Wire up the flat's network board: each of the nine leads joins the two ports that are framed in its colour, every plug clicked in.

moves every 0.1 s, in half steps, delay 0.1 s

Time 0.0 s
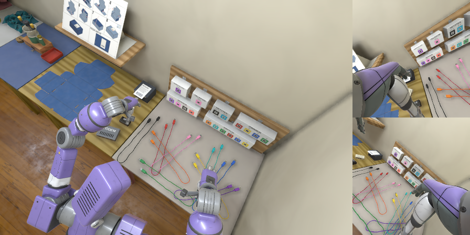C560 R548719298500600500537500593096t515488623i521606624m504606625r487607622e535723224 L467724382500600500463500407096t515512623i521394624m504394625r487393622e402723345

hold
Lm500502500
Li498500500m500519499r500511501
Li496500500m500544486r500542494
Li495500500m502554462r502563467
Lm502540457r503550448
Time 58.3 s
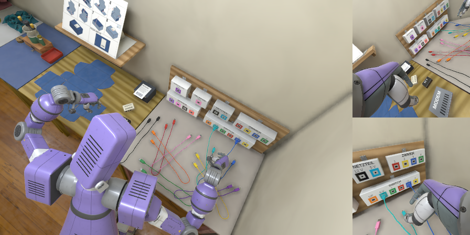C560 R582774350482575564596500527016t515525624i515569625m506544574r490540566e539778255 L411748400501600500423501437015t515475624i515432625m506457575r490460567e339747361

R463568498493466498500
R464580502495470496500
R469586506496482498500
R478580507
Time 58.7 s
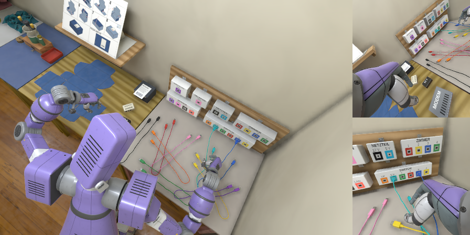C560 R573791350470578555587500549016t515525624i515569625m506544574r490540566e532781249 L411748400501600500423501437015t515475624i515432625m506457575r490460567e339747361

R486566508
R492550506
R496528505
hold
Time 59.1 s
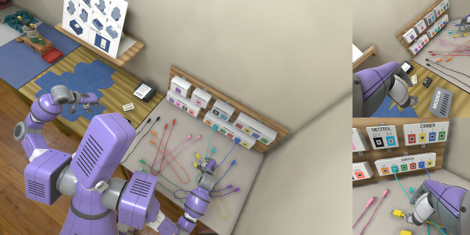C560 R571802351469578554587500549016t515525624i515569625m506544574r490540566e528784250 L411748400501600500423501437015t515475624i515432625m506457575r490460567e339747361

hold
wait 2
R493504510
R485512524
R480522533498502501500
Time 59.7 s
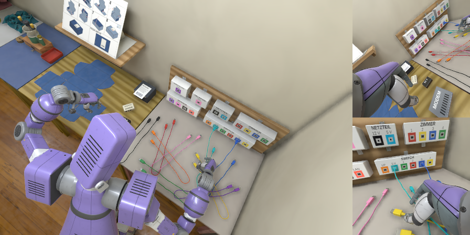C560 R570803353470578554587500549016t515525624i515569625m506544574r490540566e528785251 L411748400501600500423501437015t515475624i515432625m506457575r490460567e339747361

R480528533497502500500
R483528528
R489526518
R493522510
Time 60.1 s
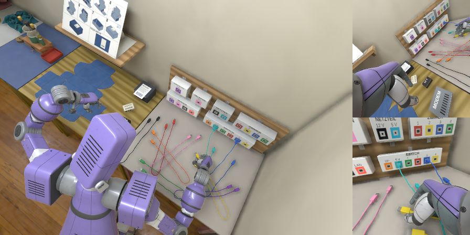C560 R567808359470579554588500548016t515525624i515569625m506544574r490540566e526788255 L411748400501600500423500437015t515475624i515432625m506457575r490460567e339746361

R496514508
R498506504
hold
Rt500502500i500497500
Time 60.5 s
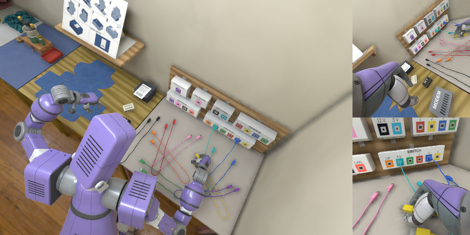C560 R566811360470579554588500548016t515525624i515569625m506544574r490540566e526789256 L411748400501600500423501437015t515475624i515432625m506457575r490460567e339746361

Rt500504500i500495500
Ri500494500
Rt499504500i500494500
Rt499504500i500493500
Rt499504500i500493499
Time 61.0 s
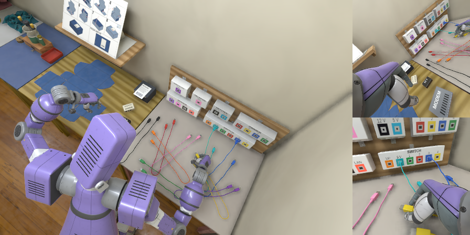C560 R566810360470579554588500548009t516530624i515563626m506544574r490540566e526789256 L411748400501600500423501437015t515475624i515432625m506457575r490460567e339747361

Rt500504500i501493499
Rt499501499i500497499
R500504500t500507498i501492498m500500499r500500499
Rt500513496i502486495m500500497r500500497
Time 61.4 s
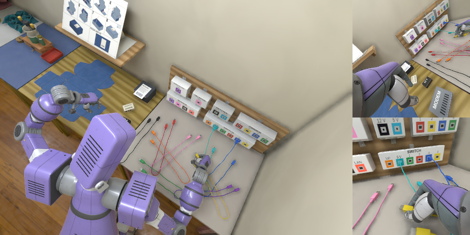C560 R566811360470579554588500548005t516531624i516559626m506544574r490540566e526789256 L411748400501600500423501437015t515475624i515432625m506457575r490460567e339747361

Rt501517495i503482494
Rm500500497r500500497
Ri503484494m500500497r500500497
Ri503484494m500500497
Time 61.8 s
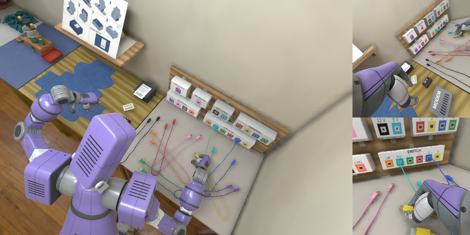C560 R566811360470579554588500548004t516532624i516557626m506544571r490540562e526789256 L411748400501600500423501437015t515475624i515432625m506457575r490460567e339747361

Rm500500497r500500497
hold
Rm500500497r500501497
R500498500
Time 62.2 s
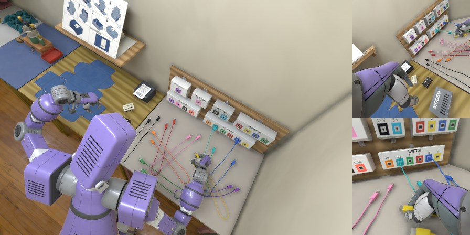C560 R566811360470579554588500548004t516532624i517557626m506544567r490541558e526789256 L411748400501600500423501437015t515475624i515432625m506457575r490460567e339747361

R500490500m500500497r500501498
R500474500t501514496i502486495m500500497r500501498
R500462500t500510498i501490497m500501498
R500454500t500508498i501492497r500501500
